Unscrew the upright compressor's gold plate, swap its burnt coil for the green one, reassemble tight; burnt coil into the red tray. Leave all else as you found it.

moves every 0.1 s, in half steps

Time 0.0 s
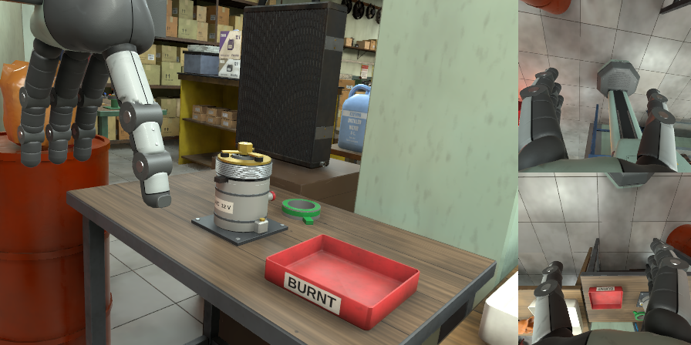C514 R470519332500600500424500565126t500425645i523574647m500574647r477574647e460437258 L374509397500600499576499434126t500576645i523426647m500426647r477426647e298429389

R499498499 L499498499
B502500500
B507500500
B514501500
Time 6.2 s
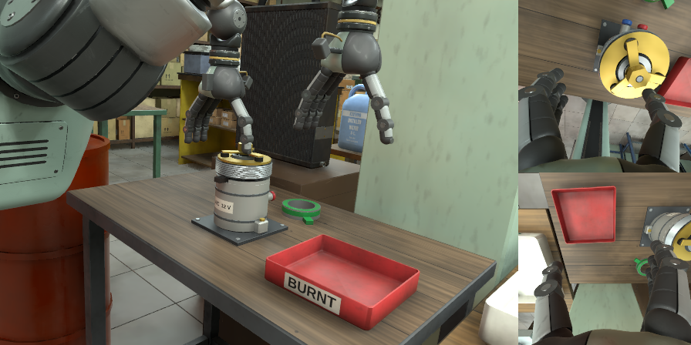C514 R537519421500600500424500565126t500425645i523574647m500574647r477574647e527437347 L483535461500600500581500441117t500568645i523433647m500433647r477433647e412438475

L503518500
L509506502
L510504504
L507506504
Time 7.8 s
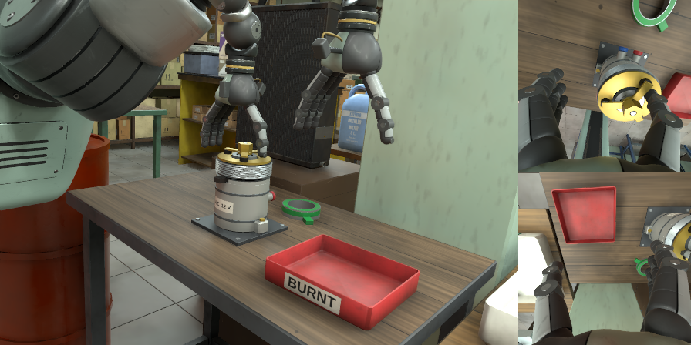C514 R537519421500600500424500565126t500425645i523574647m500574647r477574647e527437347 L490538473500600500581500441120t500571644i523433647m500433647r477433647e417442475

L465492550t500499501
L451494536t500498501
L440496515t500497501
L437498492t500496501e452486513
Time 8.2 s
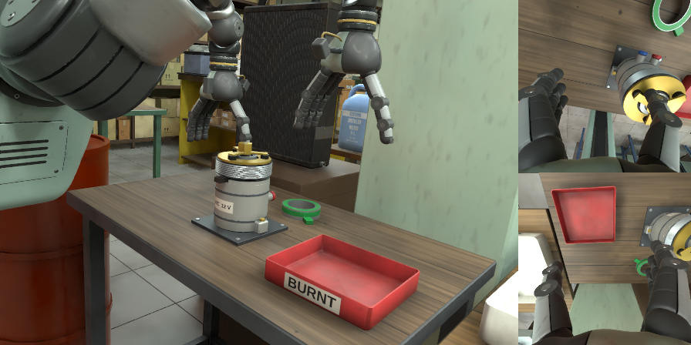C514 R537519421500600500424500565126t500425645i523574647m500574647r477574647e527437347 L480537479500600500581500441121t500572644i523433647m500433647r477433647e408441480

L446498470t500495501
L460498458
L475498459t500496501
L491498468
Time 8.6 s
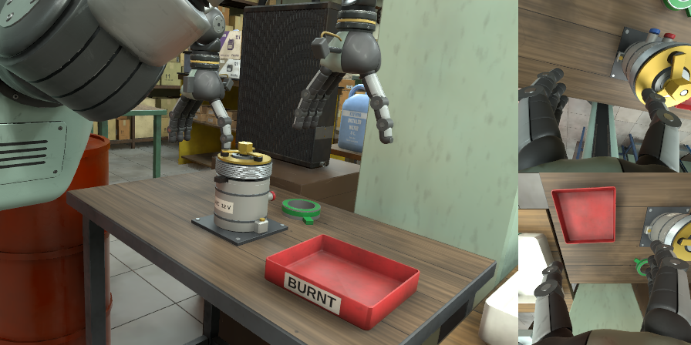C514 R537519421500600500424500565126t500425645i523574647m500574647r477574647e527437347 L473537471500600500581500441116t500567645i523433647m500433647r477433647e401438481

L498498482
hold
Lt500501500
hold
hold
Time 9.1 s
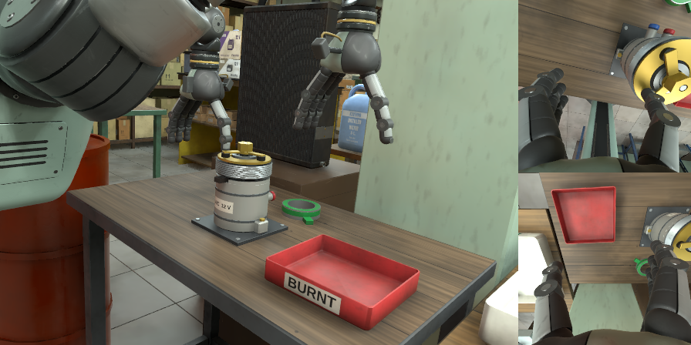C514 R537519421500600500424500565126t500425645i523574647m500574647r477574647e527437347 L473537470500600500581500441116t500567646i523433647m500433647r477433647e402438481

L503500481t500502500
L514500464
L536500457
L561500466t500502499
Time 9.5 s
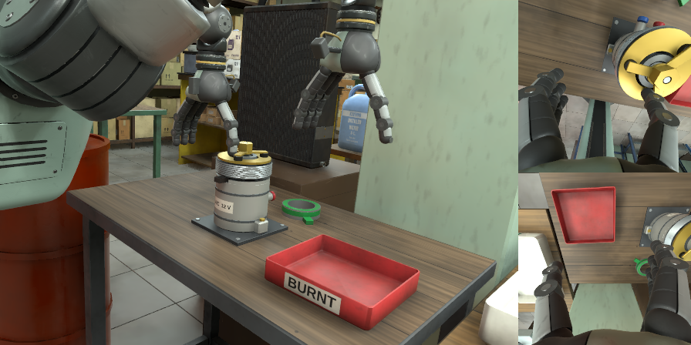C514 R537519421500600500424500565126t500425645i523574647m500574647r477574647e527437347 L478537463500600500581500441116t500567646i523433647m500433647r477433647e406438478

L578500504
L574500549
L528498582t500503499
L469498588
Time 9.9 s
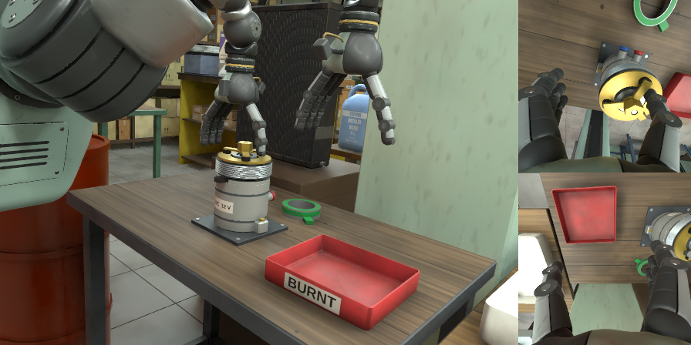C514 R538519421500600500424500565126t500425645i523574647m500574647r477574647e527437347 L489537474499600500581500441120t500571644i523433647m500433647r477433647e417442475

L422496550e433486531
L402496495t500499500
L433496436t500497501
L484496407
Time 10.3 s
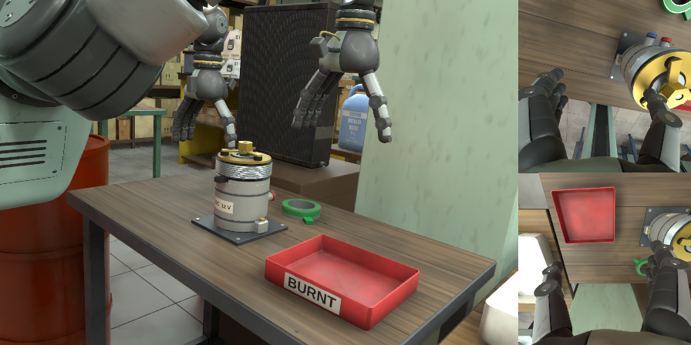C514 R536518421500600500424500565126t500425645i523574647m500574647r477574647e526437347 L474537470501600500581499441119t500570645i523433647m500433647r477433647e403438480

L546498423t500498501
L588500463t500499500
L583502525
L549502574
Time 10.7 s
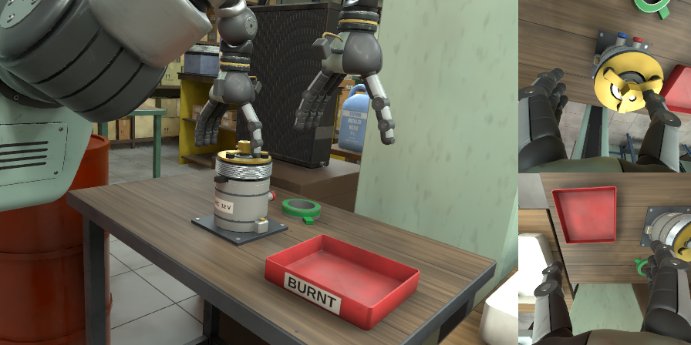C514 R537519421500600500424500565126t500425645i523574647m500574647r477574647e526437347 L490537468499600500581500441117t500568645i523433647m500433647r477433647e416440474

L486498590
L431496567t500501500e443488529
L408494511
L420496451
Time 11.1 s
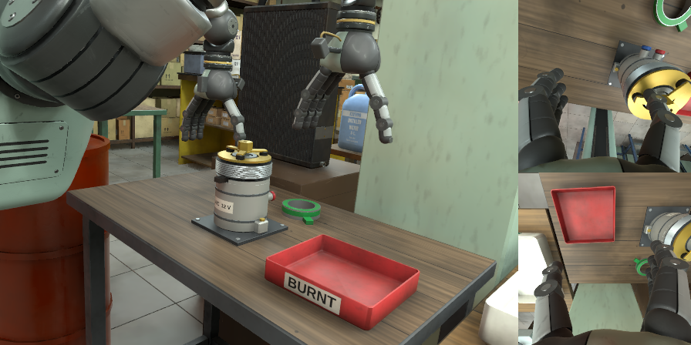C514 R537519422500600500424500565126t500425645i523574647m500574647r477574647e527437347 L477536476500600500581499441119t500570645i523433647m500433647r477433647e406439479

R498498496 L471498416t500498501
L529498412
L574500451
L591500504t500501499
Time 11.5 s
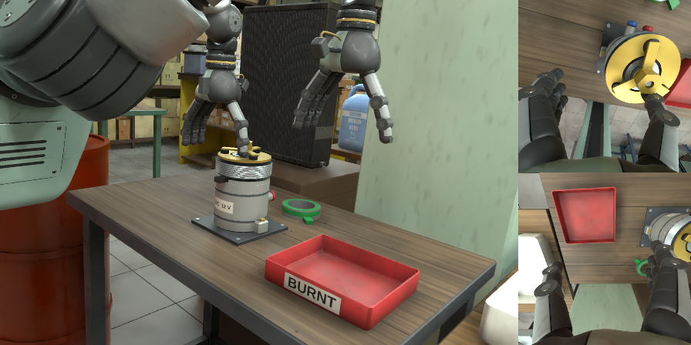C514 R537519421500600500424500565126t500425645i523574647m500574647r477574647e526437347 L484536463500600500581500441116t500567646i523433647m500433647r477433647e411438476

L561500561t500502499
L510498590
L450496576t500501499
L410496534e426482533
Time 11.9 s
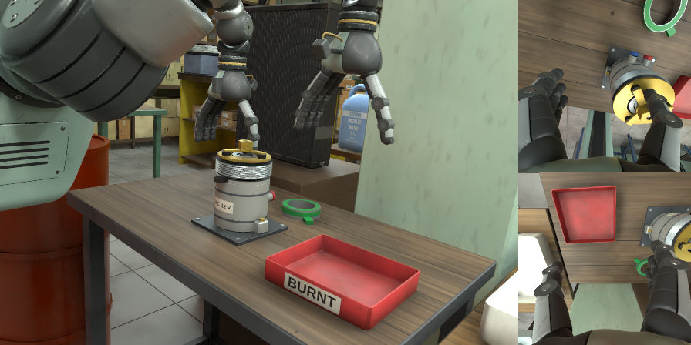C514 R537519421500600500424500565126t500425645i523574647m500574647r477574647e526437347 L484536478500600500581500441119t500570644i523433647m500433647r477433647e412440477

L412496471t500499500e434478519
L445496420
L510498412t500499501
L564498433t500499501
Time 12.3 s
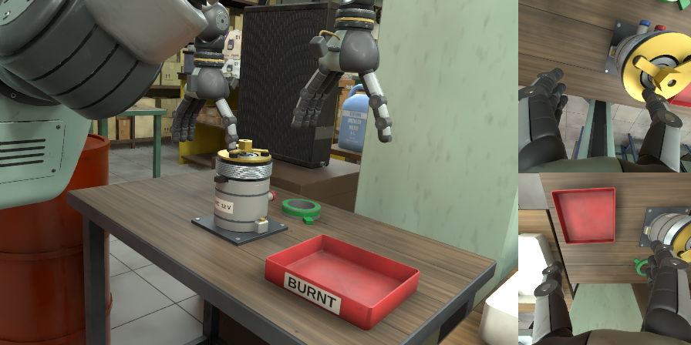C514 R536518421500600500424500565126t500425645i523574647m500574647r477574647e527437347 L478536464500600500581500441116t500567645i523433647m500433647r477433647e405437478

L587500488
L577502546
L525500582
L467498589
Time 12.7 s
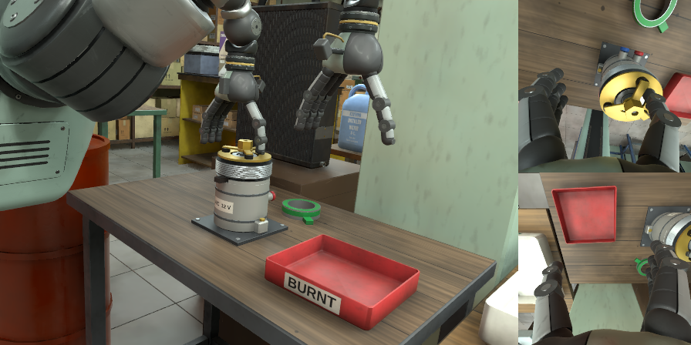C514 R537519421500600500424500565126t500425645i523574647m500574647r477574647e527437347 L489536474499600500581500441117t500569645i523433647m500433647r477433647e416440474

L420496546
L405494492e423478525
L438494438
L487498407
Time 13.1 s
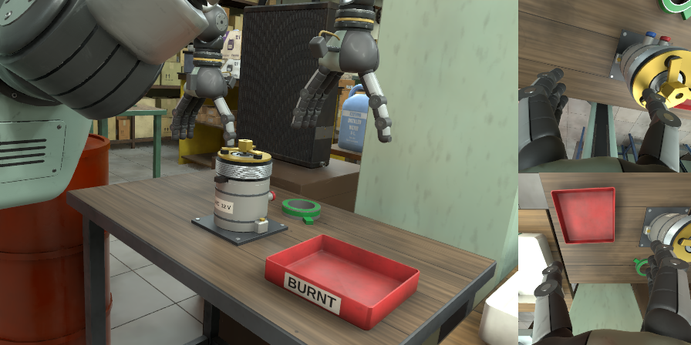C514 R536518421500600500424500565126t500425645i523574647m500574647r477574647e527437347 L474535470501600500581500441117t500569645i523433647m500433647r477433647e402437479

L530500422
L555500458
L552500485
L535500500
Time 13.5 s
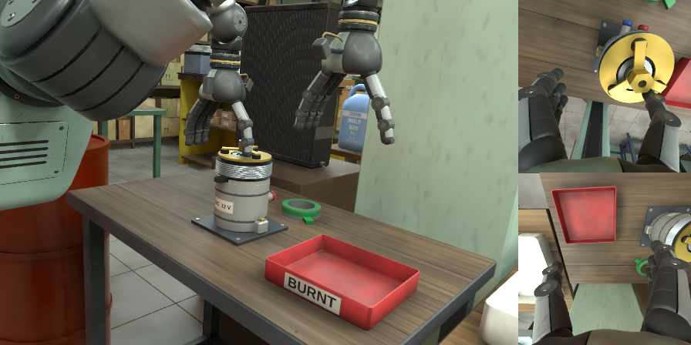C514 R537519421500600500424500565126t500425645i523574647m500574647r477574647e527437347 L485536462500600500581500441117t500568645i523433647m500433647r477433647e412437474

L516498506
hold
L497498500
hold
hold
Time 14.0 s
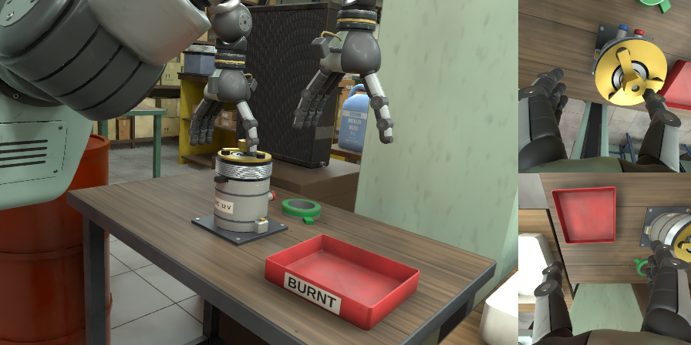C514 R537519421500600500424500565126t500425645i523574647m500574647r477574647e527437347 L486536462500600500581500441117t500568645i523433647m500433647r477433647e414438473

hold
L500488500t500504500i500496500m500496500r500496500
L507478498t500505500i500495500m500495500r500495500
L524482495
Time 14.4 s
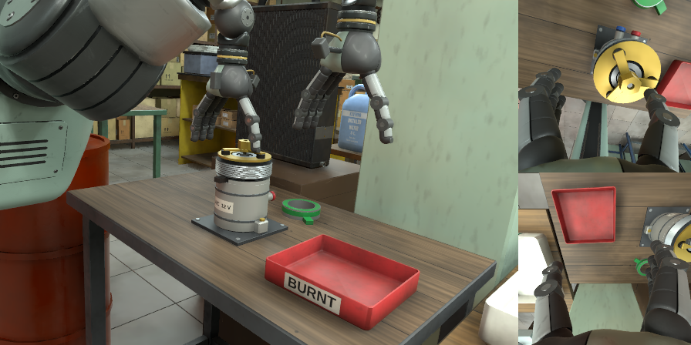C514 R537519421500600500424500565126t500425645i523574647m500574647r477574647e527437347 L488533462500600500581500441125t500572645i523429647m500429647r477429647e414437472

L542492492
L542506492t500501500
L529518494
L514534497
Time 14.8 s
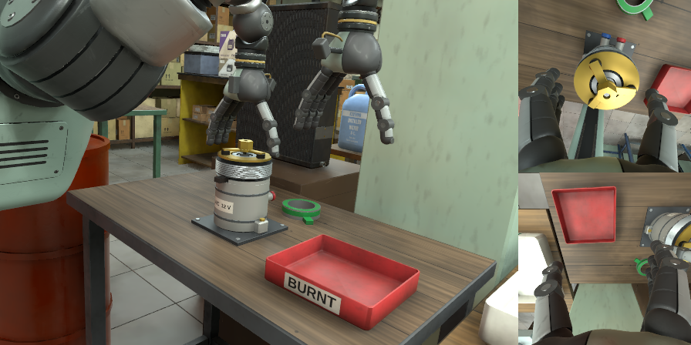C514 R537519421500600500424500565126t500425645i523574647m500574647r477574647e527437347 L496536460500600500581500441126t500574645i523428647m500428647r477428647e422440468

L501542499
L496540499
L496530499
L497516500
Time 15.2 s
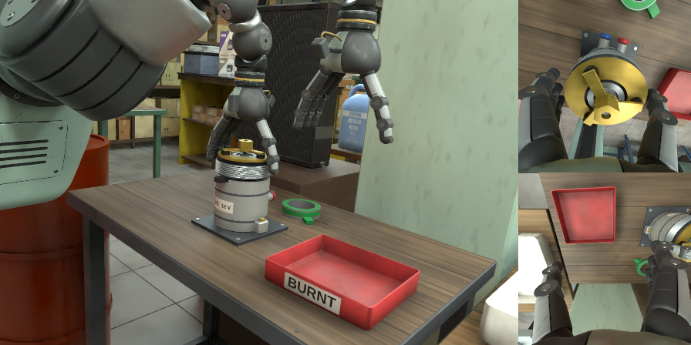C514 R537519421500600500424500565126t500425645i523574647m500574647r477574647e527437347 L496544460500600500581500441126t500574645i523428647m500428647r477428647e424444470

hold
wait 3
Rt500503500i500497500m500497500r500497500 Lt500497500i500503500m500503500r500504500
Rt500507500i500493500m500493500r500493500 Lt500493500i500507500m500507500r500507500
Rt500510500i500490500m500490500r500490500 Lt500490500i500510500m500510500r500510500
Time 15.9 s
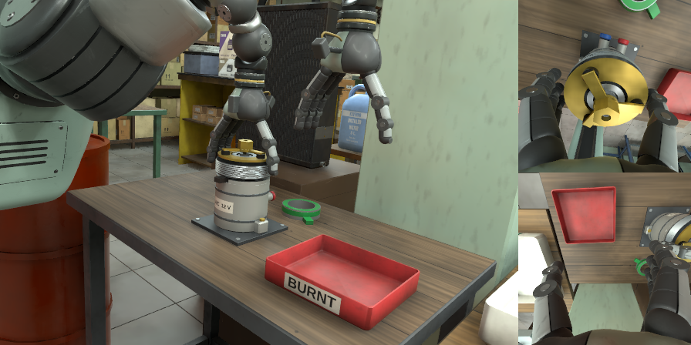C514 R537519421500600500424500565125t500428645i523570647m500570647r477570647e527437347 L496544461500600500581500441121t500571645i523431647m500431647r477432647e424444470

Rt500511500i500490500m500490500r500490500 Lt500489500i500511500m500511500r500510500
Rt500506502i500497501m500497501r500497501 Lt500491500i500511500m500511500r500510500
Rt500496499i500501499m500501499r500501499 Lt500503500i500511500m500506500r500511500
Rt500498499i500499499m500499499r500499499 L496498499i500505500m500501500r500505500
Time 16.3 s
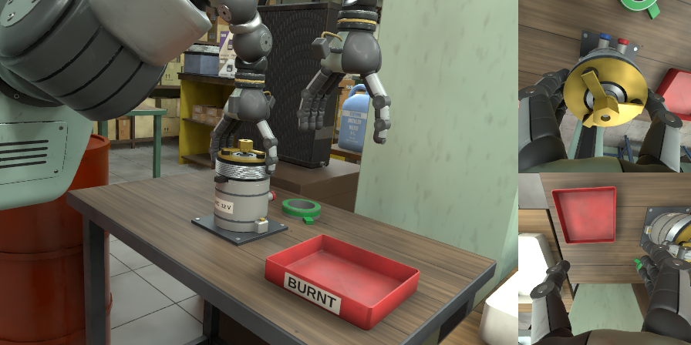C514 R537519421500600500424500565110t500435646i523563647m500563647r477563647e527437347 L496544461500600500581500441108t500565645i523444647m500440646r477443647e425444470

Rt500501498i500497499m500497499r500497499 Lt500488503i500503501m500507501r500504501
Rt500505499 Lt500469503i500508501m500513502r500509501
Rt500510501i500495501m500495501r500495501 Lt500458501i500515501m500519502r500515501
Rt500522502i500489501m500489501r500489501 Li500517501m500521502r500517501
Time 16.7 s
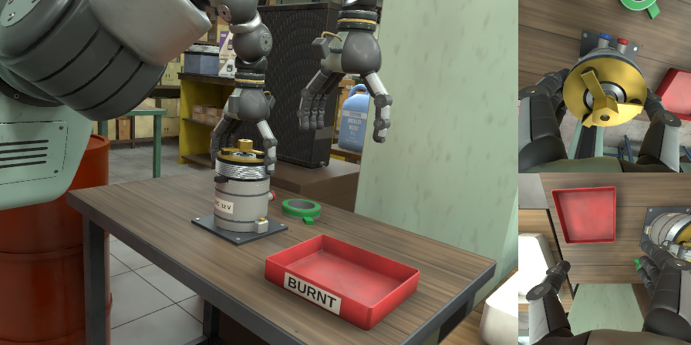C514 R537519421500600500424500565104t500438645i523560647m500560647r477560647e527437347 L496544460500600500581500441105t500563646i523444647m500439646r477443647e425444470

Rt500501500i500501500m500501500r500501500 Lt500461498i500521500m500526501r500522500
Rt500495499i500503499m500503499r500503499
Ri500506499m500506499r500506499
L497492500
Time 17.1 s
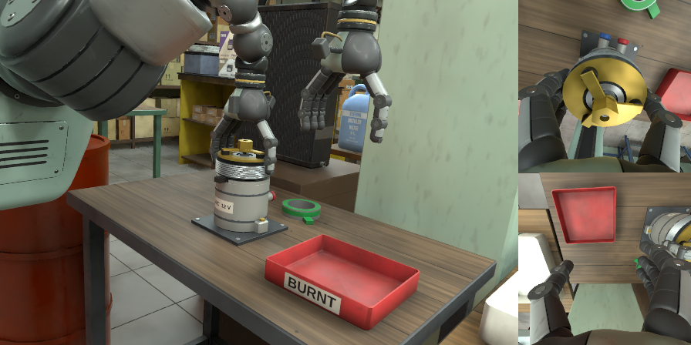C514 R537519421500600500424500565101t500440646i523559647m500559647r477559647e527437347 L496544460500600500581500441105t500563645i523445647m500440646r477444647e425444470

Ri500501500m500501500r500501500 L497484500
L497476500
L497468500
L494462500
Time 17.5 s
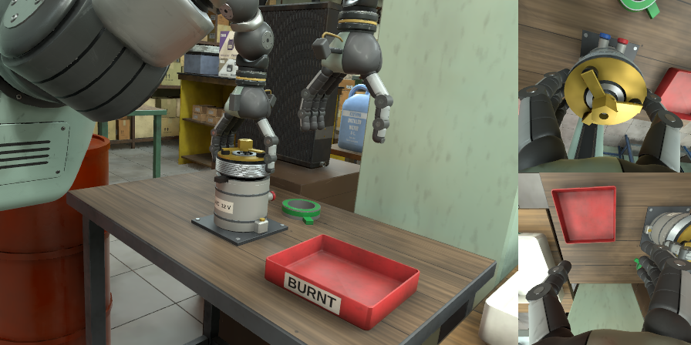C514 R537519421500600500424500565104t500438645i523560646m500560646r477560646e526437347 L496542460499600500581501441105t500563645i523445647m500440647r477444647e424443469

L496460502
L497462500m500524501
L497462500
L497446500
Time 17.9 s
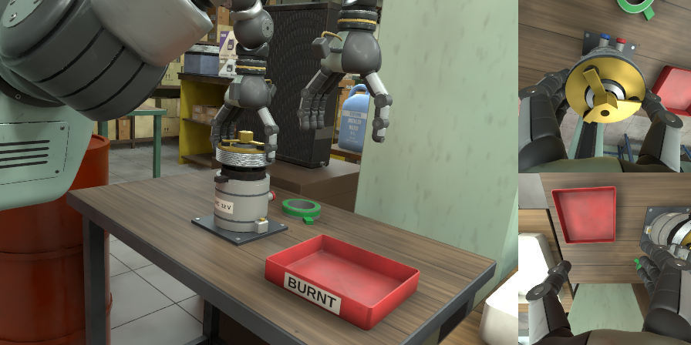C514 R537519421500600500424500565104t500438645i523560646m500560646r477560646e526437347 L496537460500600500581500441105t500563645i523445647m500440647r477444647e423441468

L497438500
L492442503
L483460506e485482489
R492500506500502500500 L470470518e475482501
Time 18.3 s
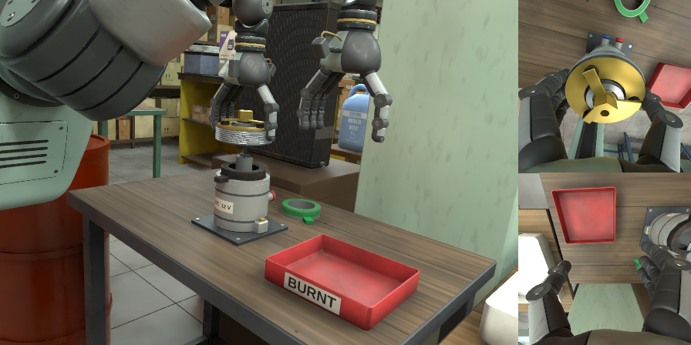C514 R537519421500600500424500565104t500438645i523560646m500560646r477560646e527437347 L495526461500600500581500441105t500563645i523445647m500440647r477444647e419436466

R481502515500506500500 L450474531e458482516
R463504529500514500500 L433478541e443484527
R444506541500520500500 L419486548e433488531
R433506553500524500500 L416490551e431490531
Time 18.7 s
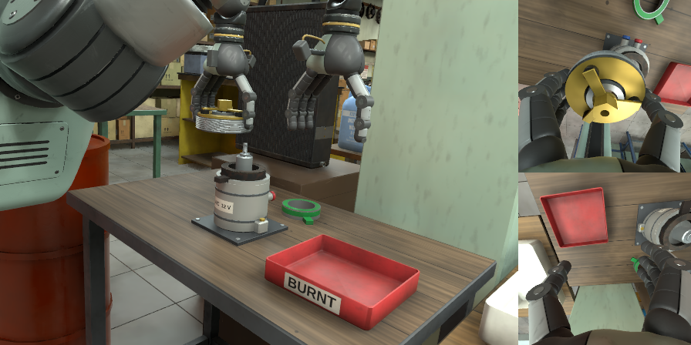C514 R530520427500600500431500572104t500438645i523560646m500560646r477560646e526437353 L482523470500600500581500441105t500563645i523445647m500440647r477444647e406432472

R426510560500528500500 L415492552e429492530
R422512562500530500500 L416492551e429494524
R421512563500532500500 L417492549e431506529
R421510563501532501500 L424490545e436516531
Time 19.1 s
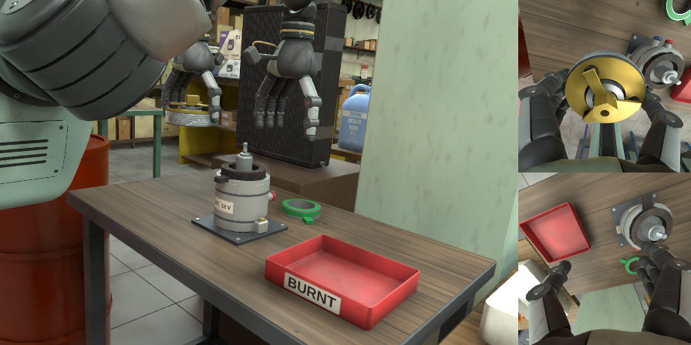C514 R514523441500600499449501586104t500438645i523560646m500560646r477560646e522437368 L464523482501600500581499441105t500563645i523445647m500440647r477444647e389432479

R419510565501530501500 L432492538e446512524
R425510559500530500500 L449492529e462504512
R434510551500526500500 L467492518501500501500e478502504
R448508539501520501500 L482492508e492502500
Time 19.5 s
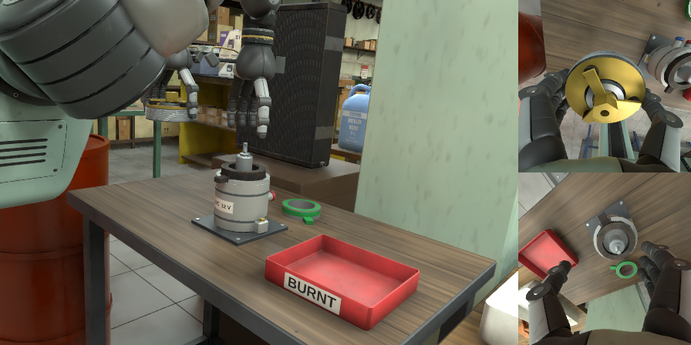C514 R498525456500600499469501595104t500438645i523560646m500560646r477560646e516439384 L452523489501600500581499441105t500563645i523445647m500440647r477444647e378434483

R466504526501514501500e472498531 L493492499e501498499
R482500514503508500500e477488514 Le506498497
R493498502
hold
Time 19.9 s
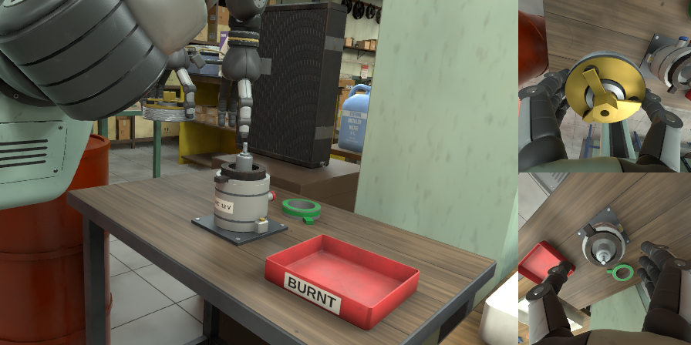C514 R493526460500600500476500597104t500438645i523560646m500560646r477560646e511438387 L451523490500600500581500441105t500563645i523445647m500440647r477444647e377434483

R501498496500500500500
hold
hold
hold
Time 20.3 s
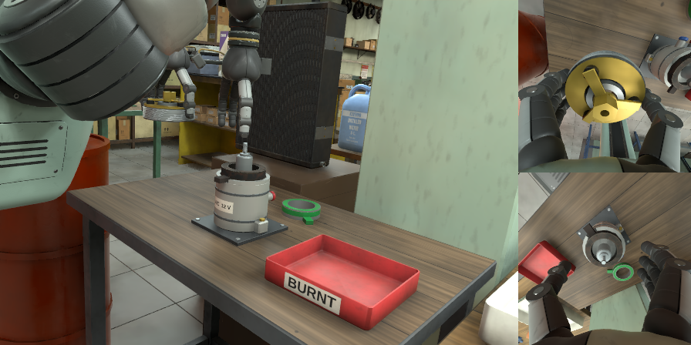C514 R493526460500600500476500597104t500438645i523560646m500560646r477560646e511438387 L452523490500600500581500441105t500563645i523445647m500440647r477444647e377434483

hold
hold
R500498494 L503492494
R498496493
hold
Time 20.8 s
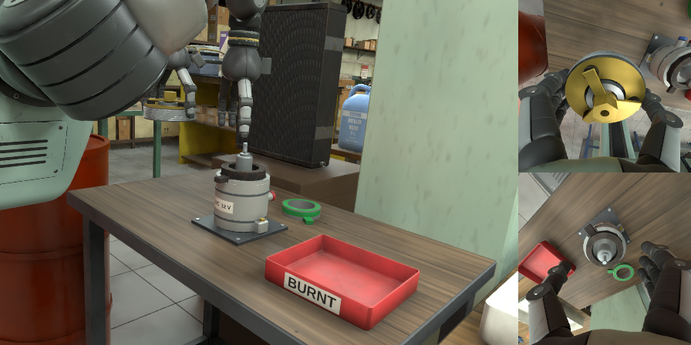C514 R493526459500600500476500597104t500438645i523560646m500560646r477560646e511438387 L452523489500600500581500441105t500563645i523445647m500440647r477444647e378434483

hold
hold
R506512497
R514528497
R520544499
